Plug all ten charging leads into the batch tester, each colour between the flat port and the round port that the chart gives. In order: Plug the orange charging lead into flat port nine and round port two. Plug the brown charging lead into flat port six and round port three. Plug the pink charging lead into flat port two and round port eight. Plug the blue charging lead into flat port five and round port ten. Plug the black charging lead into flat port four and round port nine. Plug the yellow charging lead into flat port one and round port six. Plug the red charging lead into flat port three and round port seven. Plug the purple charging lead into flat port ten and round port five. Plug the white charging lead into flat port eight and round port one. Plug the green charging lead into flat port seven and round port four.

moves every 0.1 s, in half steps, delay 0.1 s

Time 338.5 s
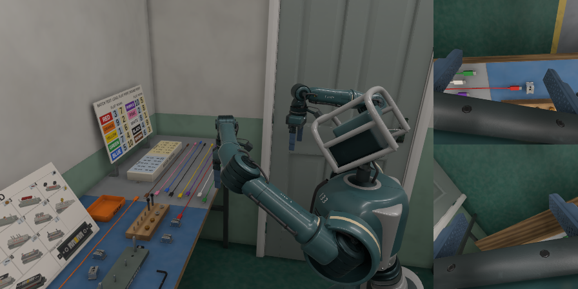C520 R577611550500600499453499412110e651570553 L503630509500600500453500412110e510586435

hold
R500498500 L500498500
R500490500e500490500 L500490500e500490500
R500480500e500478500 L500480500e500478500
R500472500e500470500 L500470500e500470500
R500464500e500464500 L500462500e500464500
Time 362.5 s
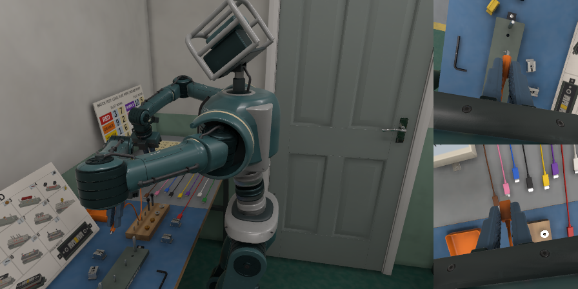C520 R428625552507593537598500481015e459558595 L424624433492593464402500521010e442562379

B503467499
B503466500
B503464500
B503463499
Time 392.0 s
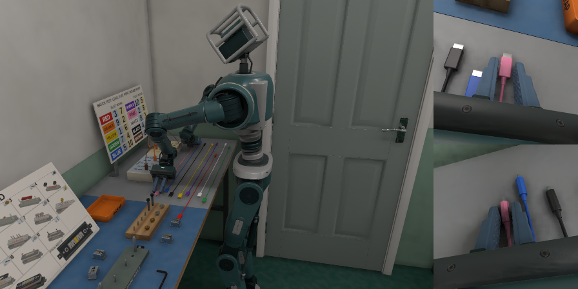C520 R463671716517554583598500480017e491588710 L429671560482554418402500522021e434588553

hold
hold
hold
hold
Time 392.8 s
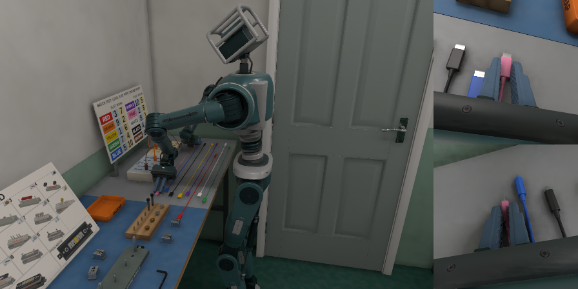C520 R463671716517554582598500480010e491588710 L429671560481554418403500522015e434588553

R492472493497498501500 L494474510504500500500
R492446486493500502500 L494444517510498497500
R490424477483500504500 L495422524517500496500e482428476
R478408468472500506500 L488406536528500494500
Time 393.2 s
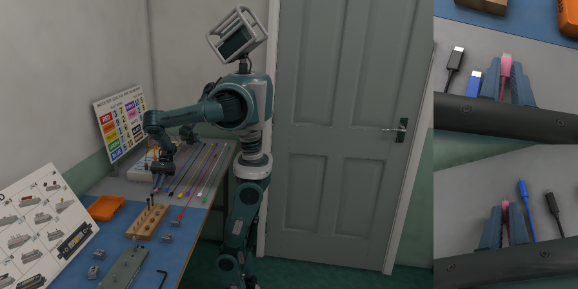C520 R461665715516557581598500481010e492584712 L428665562482557420402500522015e433583551

R470398461460500508500 L481398549538500491500
R459400450451502511500 L471400559547500488500
R451406443442500512500 L463408569554500487500
R441418436435500513500e529460513 L452418580561500485500e499472463
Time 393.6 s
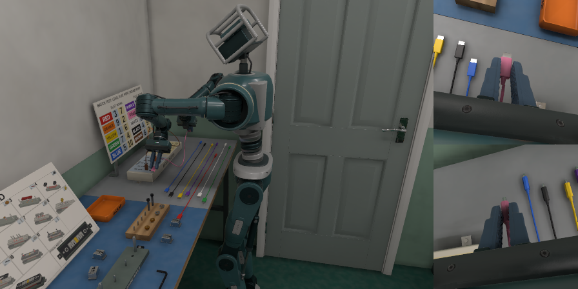C520 R454641704511582556598500480010e503569720 L422641575487582444403500522015e430562536

R433430434431500516500e519470507 L445428586567500483500e504474446
R430446432429500518500 L440444588571500482500e504490450
R431462435427500517500 L438460590573500483500
R435484441427500517500 L442484585573500483500
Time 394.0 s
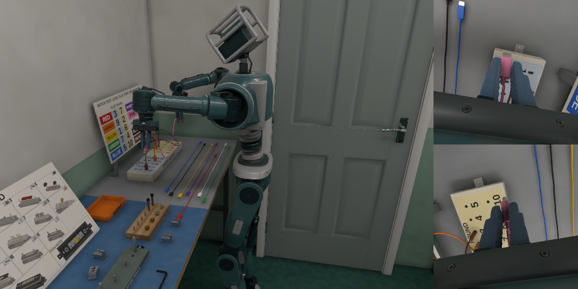C520 R442628691502599514598500480010e506565721 L412627591497599485402500522015e430559528

R443506448430500516500 L448504574570500484500
R456532459439502513500 L460530560563500486500
R467554468451502511500 L470552544552498488500
R480576479467500509500 L483576528536498490500e509568493
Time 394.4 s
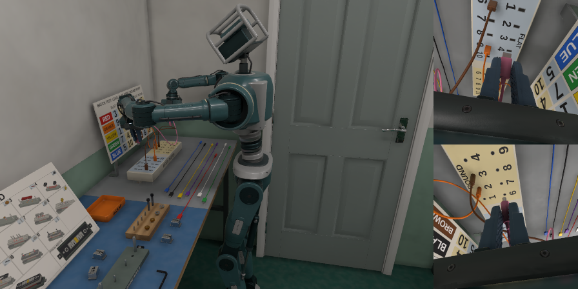C520 R429628679492592463598500480010e506571721 L400627607508593536403500522015e431572522

R490588492479500505500 L492592516521500495500
R499586497 L497590507510500497500
R500574500e488524491 L501578503
R500554500e488512493 L503554499
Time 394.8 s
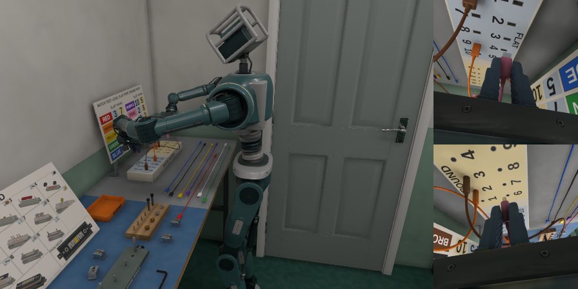C520 R426645676489584446598500480010e505580719 L397644612512584553402500522015e433586522

R500534500 L501534498
R502516501 L501518498
R502504501
hold
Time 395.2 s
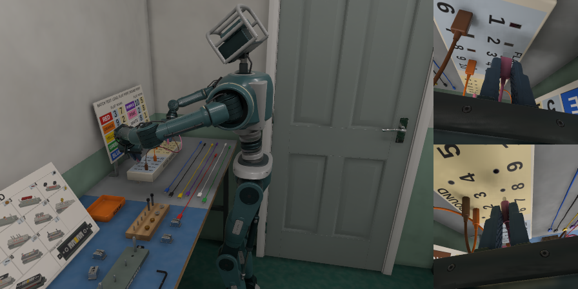C520 R426653676489584447598500480010e503582718 L397653611512584553402500522015e434590523

hold
R500500500 L500500500
hold
hold
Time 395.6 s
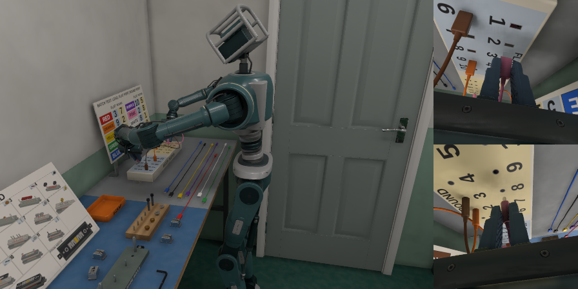C520 R427653676489584447598500480010e503582718 L398653611512584553402500522015e434590523

hold
hold
hold
R498504499 L500506500
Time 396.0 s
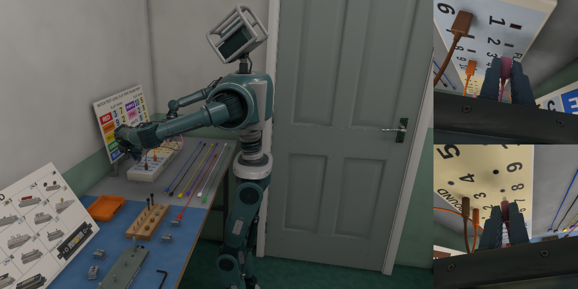C520 R427653676489584447598500480010e503582718 L398653611512584553402500522015e434590523

R498508499 L497510501
R498510499 L497512501
R500510500 L500512500
R500512500 L500514500
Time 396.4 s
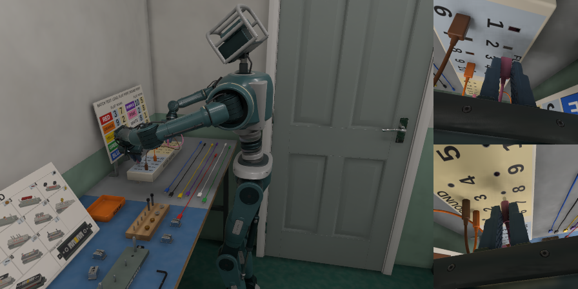C520 R426655676489584447598500480010e503583718 L397654612512584553402500522015e434591524

R500514500 L500514500
R500516500 L498516499
R499520502 L501520498
R500530504 L499532497
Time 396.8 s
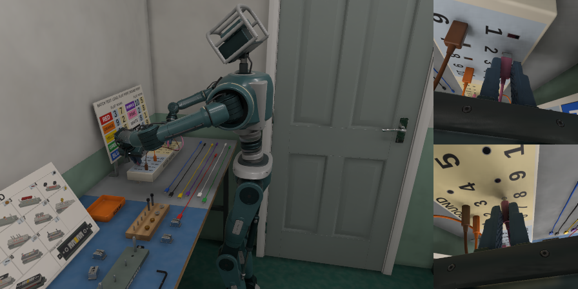C520 R426658676489584446598500480010e502585717 L397657612512584554402500522015e435593525

R500540504 L500544496
R500536504 L498542495
L500532496
R500518504 L499518497
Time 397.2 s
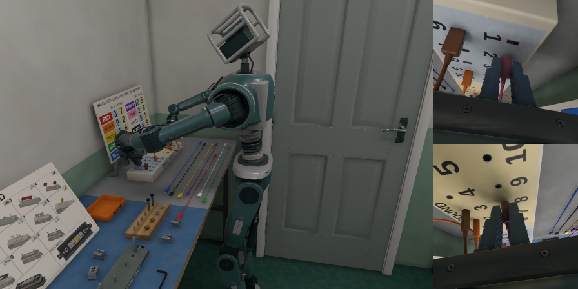C520 R426659676488583445598501480010e502586716 L397659611512582556402499522015e435594525

R499504502 L500506500e496488500
R499502502 L500502500
hold
hold
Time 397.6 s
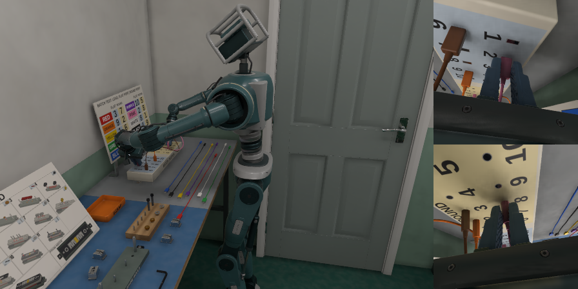C520 R426659676489583446598500480010e502586717 L397659612512584554402500522015e435593525

R499502502502502501510 L500502500500500500510
R499502502502500501509 L500502500500500500508
hold
hold
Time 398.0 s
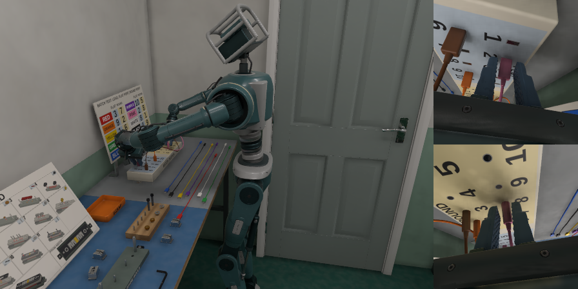C520 R426659676489584447598500480019e502585717 L397659612512584553402500522023e435593525

R500492500 L500492500
R501478498 L500480500
R500458500 L499460497
R502436501 L501436498
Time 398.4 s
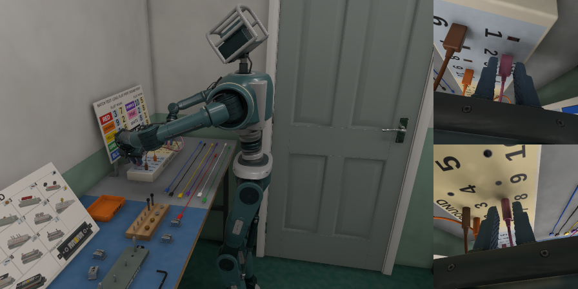C520 R426657676489584447598501480019e503584717 L397657612512584553402500522023e435592525

R504418501503500497500e515460512 L503418497495500502500
R509408505510500495500e508450512 L505406493488500504500
R516414515524500494500 L513414484475500503500e485424501
R525432529538500491500 L523432473461500506500e488424508
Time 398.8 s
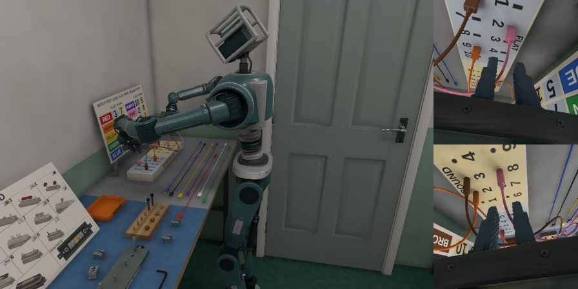C520 R427640677490586450598500480019e505576720 L398640611510586550402499521023e433582521

R540456541549500489500 L534452462451500511500e491428518
R554480555559500486500e507478503 L546478447439500513500e494434528
R564498568567500483515e511480504 L557498436432500515513e496440539
R573512578569500484500 L564512428430500514500
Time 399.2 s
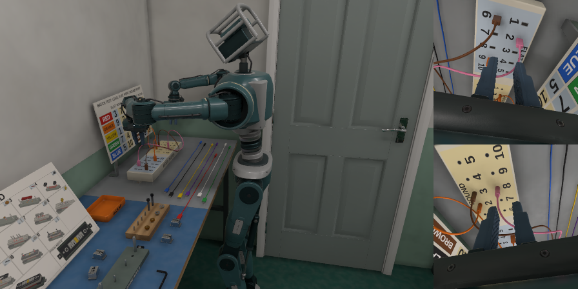C520 R435629686496599485598501480019e508568721 L405629602504599515402500521023e431566524

R578522582571500482523 L569522422428498515522
R582534581571500482500 L571534420428498515500
R580546580569500482500 L571544422430500514500
R576554576569500484500 L569556428432500515500e503524581
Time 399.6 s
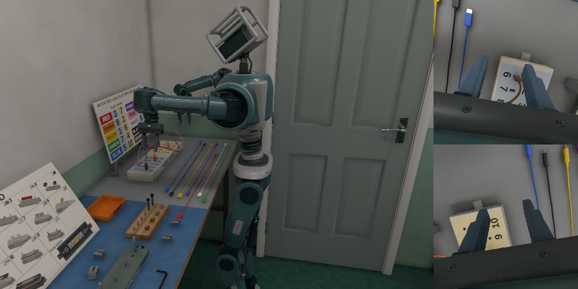C520 R452633704507592537598501480046e511567722 L420633586493593463402500520046e430560535

R567564565561500485500e478528491 L563566436437500514500e509546581
R558576555553500486500 L554576448446500511500
R544576543538498489500 L541578460463500507500
R532572529524498492500 L528572472477500504500
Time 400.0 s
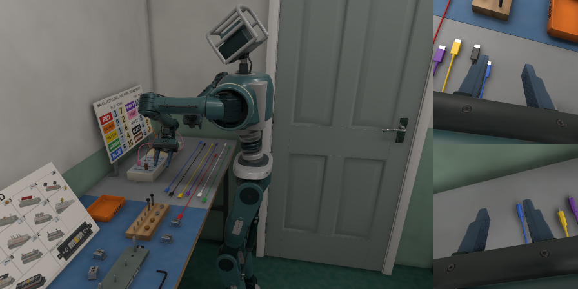C520 R466647719515565575598500480046e507573721 L434647572484564425402500520046e431570551

R520556516514500497500 L519556484487500501500
R510538508 L511540494496500500500
R503522503 L505524498
hold
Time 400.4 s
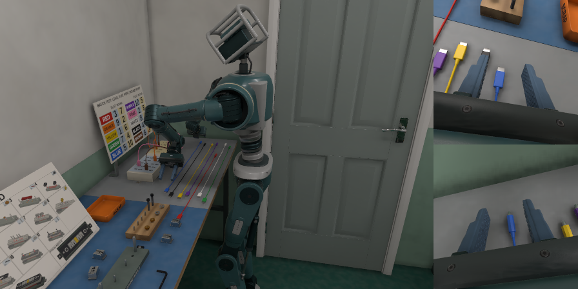C520 R471660723517554583598500480046e503580718 L438659567483554418402500520046e434581557

hold
hold
R500500500
R500502500500500500478 L498502499500500500481
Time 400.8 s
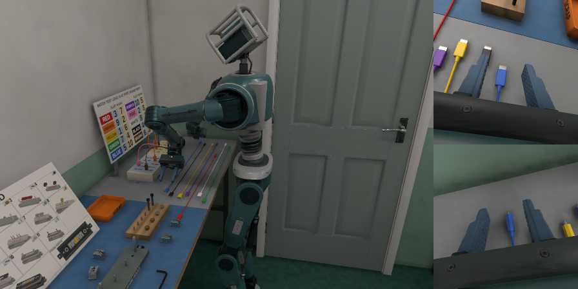C520 R471661723516554582598500480046e503581718 L439660567483555418402500520046e434582557

R500506500 L498506499
R498510499500500500476 L500510500500500500476
R498518499 L500518500
R500526500 L500526500
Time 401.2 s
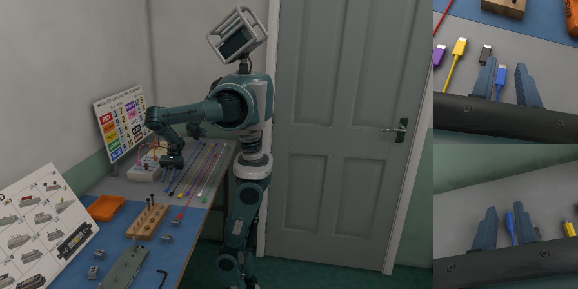C520 R471663723516554582598500480017e502582717 L438663567483555418402500520021e434584557

R499530502 L500530500
R499532502500498500500 L500532500e508516512
R500528500 L498528499
R500522500 L500522500
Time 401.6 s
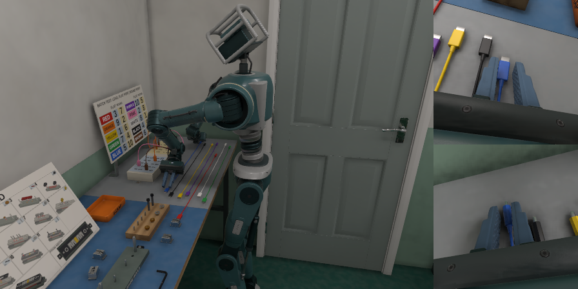C520 R471670724516554583598500481017e500586716 L438669567483554418402500520021e436588559

R500514500 L500514500
R500508500 L500508500
R500506500 L500506500
hold
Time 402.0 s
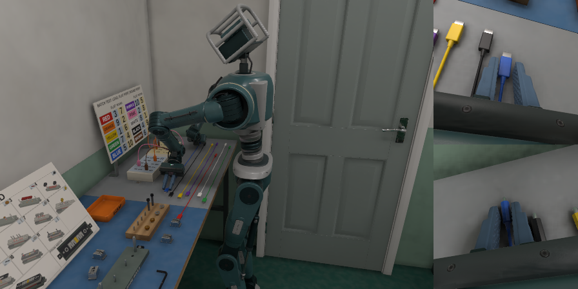C520 R471671724516554583598500481017e499587715 L438671567483554418402500520021e437589560

R500506500497500501483 L500506500500500500479
hold
hold
hold
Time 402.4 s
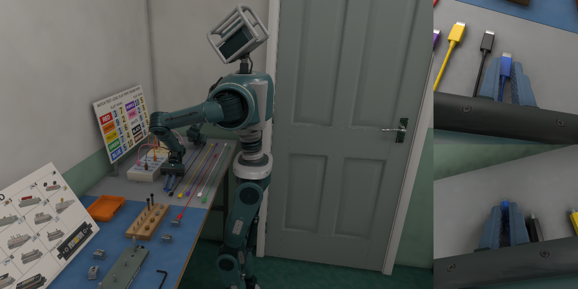C520 R472671723516554583598500481010e500587715 L439671567483553417402500520015e437589560

hold
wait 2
R492494499 L494492504
R491480495 L495476509504500500500
R493454491493500502500 L495450518510500497500
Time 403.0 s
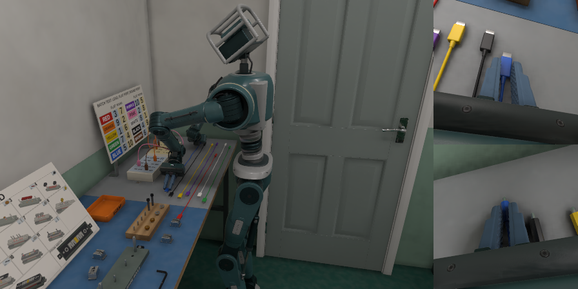C520 R471671723516555582598500481010e500587715 L438670567483554417402500520015e436589560

R489434483486500503500e523454519 L494428528514500497500
R482418476477500504500e532442523 L489412541524500494500
R474408473470500506500 L481406555533500491500
R464406467458500509500 L474408567540500490500
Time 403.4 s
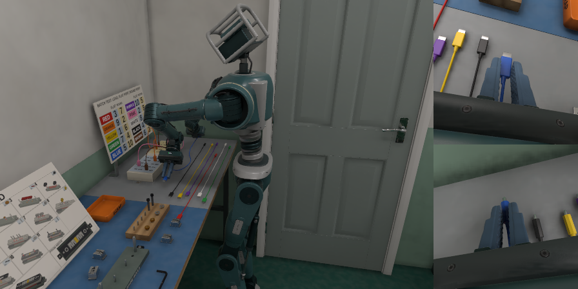C520 R468658720514563576598500481010e505577719 L437656574484564425402500520015e433577556

R456410464451500511500 L469414576545500489500
R444418461444502513500 L461424586549500489500e495450468
R435426458439500513500 L453432593552500488500e498460471
R430438458437500514500 L448444600554500489500
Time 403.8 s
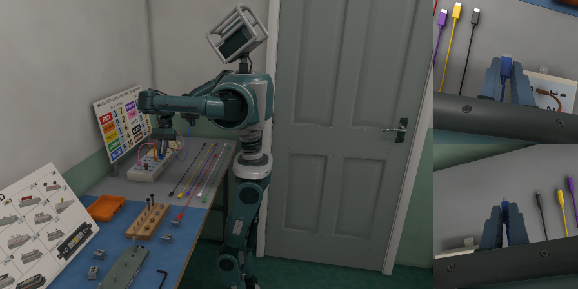C520 R459637712509587548598500481010e515567723 L429637590490587451402501520015e431563547

R427450457434500515500 L446452608556500487500
R429466457434500515500 L443466609559502486500
R432482461432500515500e484500496 L440478610563502486500
R440502466434500515500 L444496605568500485500
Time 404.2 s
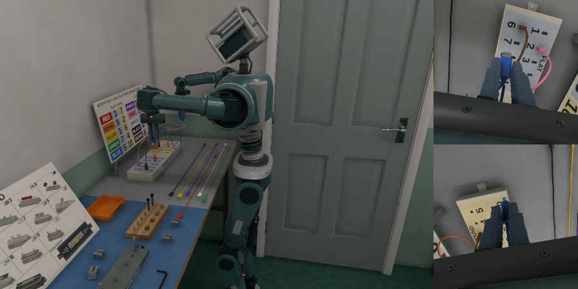C520 R443626702500600501598500481010e516565724 L417626613499600492402501521015e430562545

R451520472441502514500 L451514595565500487500
R464542477453502512500 L460536575558500488500
R476558484462500509500 L472556556547500490500e507570492
R487574491476500506500 L483578534533498493500
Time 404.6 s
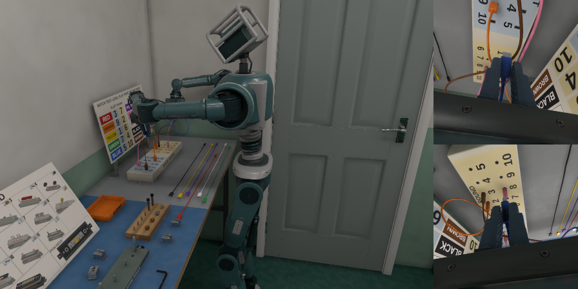C520 R432630696491590458598500480010e512570723 L406627634509592538402501522015e430575544

R493582495489500502500 L493590519519498496500
R498574499496500500500 L499586508509500499500
R500562500e486520492 L501574503
R502544501e487510495 L501552498
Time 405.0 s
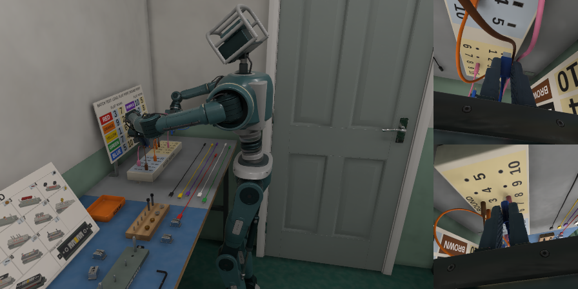C520 R430646694489584446598500480010e509578721 L403645639512584553402500522015e433588545

R500528500 L503534499
R500514500 L503516499
hold
R502500501
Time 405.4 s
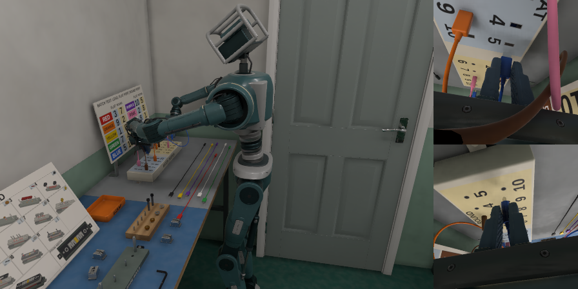C520 R430653694489584447598500480010e507580720 L404653639511584553402499522015e435592546

hold
L500502500
hold
L500500500
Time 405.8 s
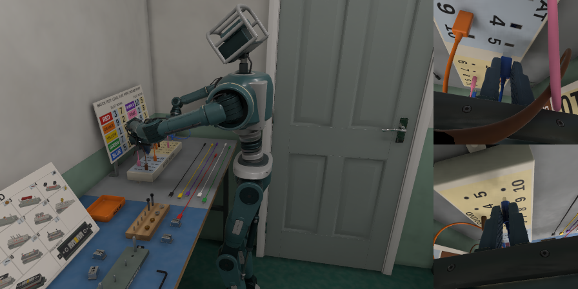C520 R430653694489584447598500480010e507580720 L404653639511584553402499522015e434592546

hold
hold
hold
hold
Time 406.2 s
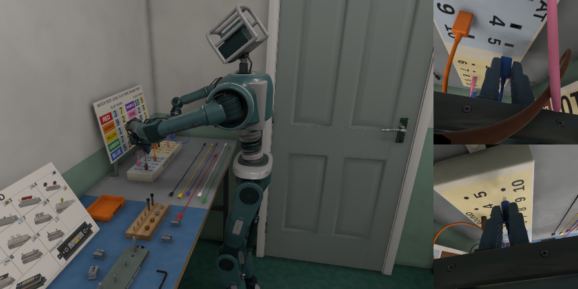C520 R430653694489584447598500480010e507580720 L404653639511584553402500522015e435592546

hold
hold
hold
hold
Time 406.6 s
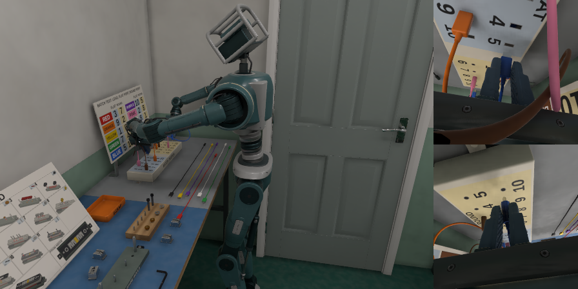C520 R430653694489584447598500480010e507580720 L404653639511584553402500522015e434592546

R500504500 L498506499
R500510500 L497510501
R500512500 L499512502
R500510500 L498512499
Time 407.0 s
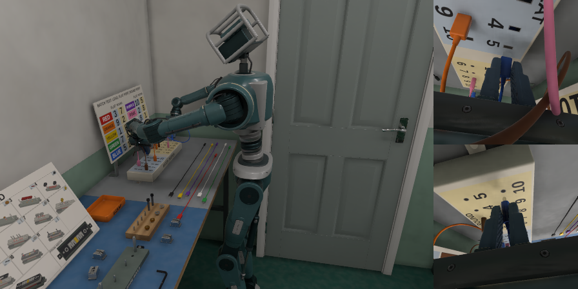C520 R430655694489584447598500480010e507580720 L403654639512584553402500522015e435593547

R498512499 L498512499
R498514499 L500512500
R500516500 L500516500
R499520502 L501522498
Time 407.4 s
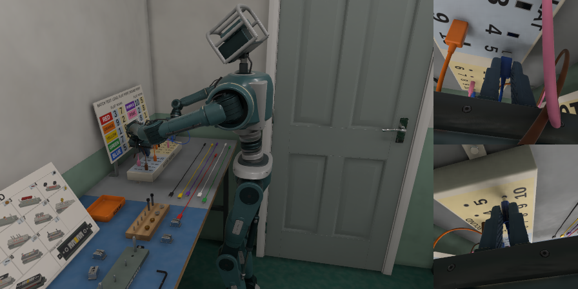C520 R430657694489584447598500480010e506581719 L403657639511584553402499522015e435594547

R500530504 L499532497
R500540506 L498540495
R500540506 L498534495496500499500
R500528504 L498532495
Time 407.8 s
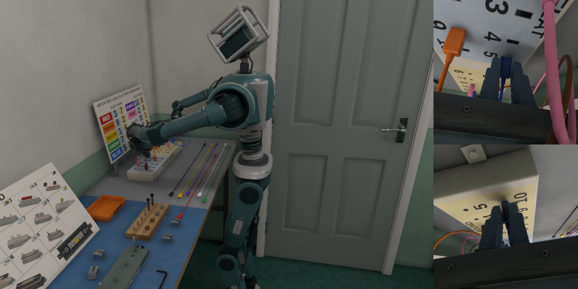C520 R430659694488583445598501480010e505583718 L403659638511583555402499522015e436596548

R500516504 L499520497
R499504502 L500506500
R500500500 L500504500e495488502
hold
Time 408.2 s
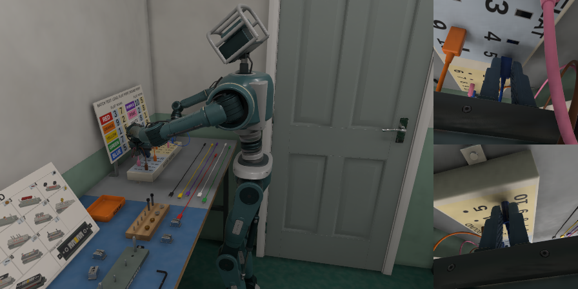C520 R430659694489583446598500480010e505583719 L403659639512583554402500522015e436596547

hold
R499500502 L500500500500500500500
hold
hold
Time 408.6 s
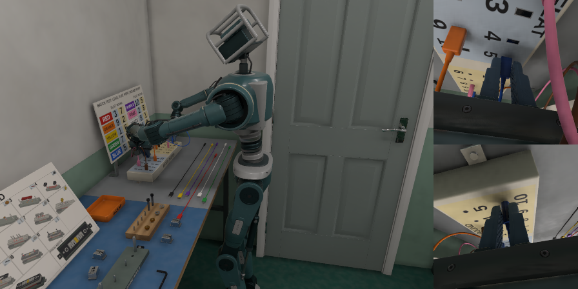C520 R430659694489584446598500480010e506583719 L403659639512584554402500522015e436595548

hold
R499500502500500500510 L500500500500500500510
R499500502500500500509 L500500500500500500508
hold
hold
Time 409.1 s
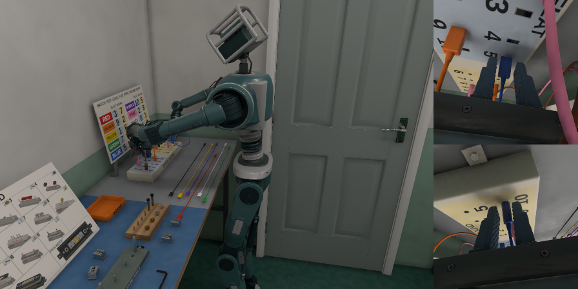C520 R430659694489584446598500480019e506583719 L403659639512584554402500522023e436595548

hold
R501492498 L500490500
R501478498 L500478500
R500458500 L498454499
R500440500 L499430497498500499500
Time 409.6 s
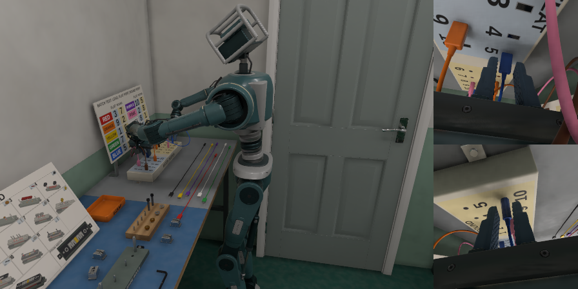C520 R430657694489584446598500480019e506582719 L403656639512584554402500522023e435594547

R502424501504500500500 L504412491491500501500
R507414503510500497500 L509406482483500504500
R515418506519500495500 L516418465472500506500e483422489
R522432509530500494500e520456510 L525440445458500508500
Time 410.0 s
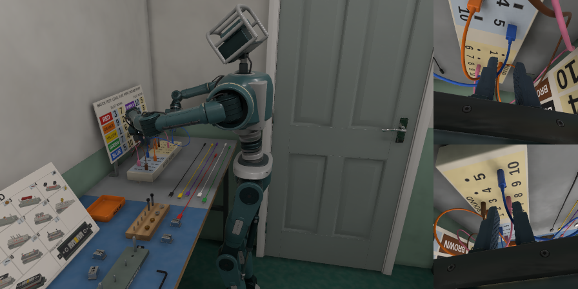C520 R431641695490586450598500480019e510576722 L404638637510587548402500521023e432584543

R533452515542500491500 L538462425447500510500
R546472520552500488500 L546482404439500513500
R557490524558500484500 L551500389437500514500
R565502527561500485527 L555510384439500513523
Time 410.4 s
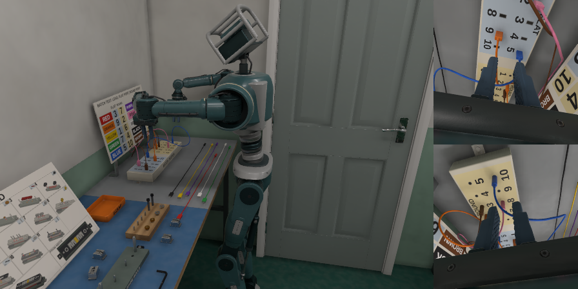C520 R438629698495598479598501480019e515568723 L412629621503599512402500521023e430568542

R572516530564500484500 L558518383440500511500e501468496
R576524531564500484500 L558524383442498512500e502476501
R576532531564500484500 L559532386444498511500
R576538530564500484500 L558538389444500511500
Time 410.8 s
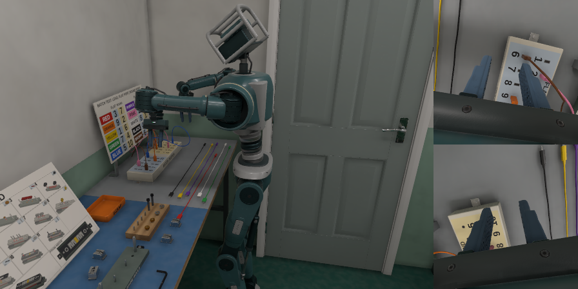C520 R453632705505596527598500480040e517566724 L424631595493595468402500520043e430560540

R571548527561500485500 L556546395444500511500e503498536
R565558525559500486500 L553554401444500511500e505510549
R556566522549500489500 L547562413451500509500e503542542
R544570515540500492500 L540572425460500508500
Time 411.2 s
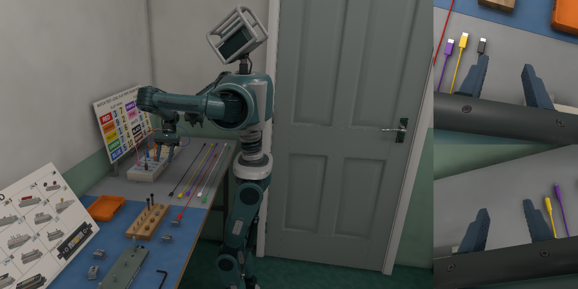C520 R469642711514572568598500480046e512572722 L437641572486573433402500520046e431562546

R532566510526500493500e459540480 L531572443472500506500
R523560507515500495500e472532485 L524566460484500502500
R513544505507500498500e483524489 L515550478493500502500
R506530502 L508534490
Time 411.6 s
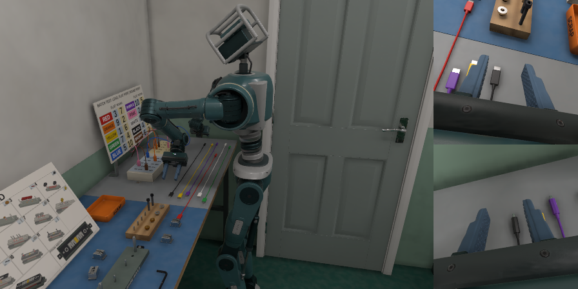C520 R477657714516555582598500480046e503581718 L444656559483555418402500520046e432575552

R502516501 L503518497
L501506498
hold
hold
